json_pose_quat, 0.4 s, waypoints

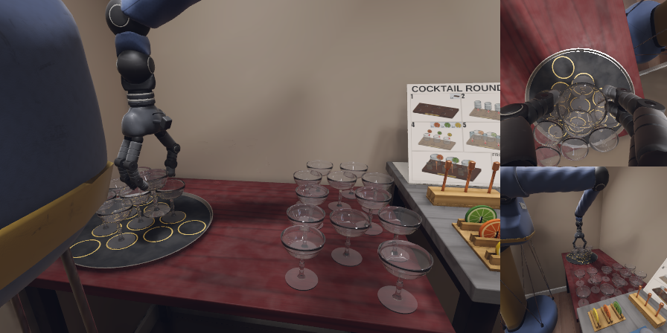R 612 74 182, 0 -1 -100, -91 42 0, 75, tips 0 -52 177, 15 41 178, -15 50 178. Camera -13 -315 446, 92 20 -34, 21 -98 -3
{"arm": {"position": [0.612, 0.074, 0.182], "rotation": [0.002, 0.539, -0.842, 0.004], "gripper": 0.075, "thumb": [0.000, -0.052, 0.177], "index": [0.015, 0.041, 0.178], "middle": [-0.015, 0.050, 0.178]}}

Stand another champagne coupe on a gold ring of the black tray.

{"arm": {"position": [0.612, 0.074, 0.141], "rotation": [0.001, 0.553, -0.833, 0.002], "gripper": 0.060, "thumb": [0.000, -0.041, 0.176], "index": [0.015, 0.032, 0.177], "middle": [-0.015, 0.042, 0.178]}}
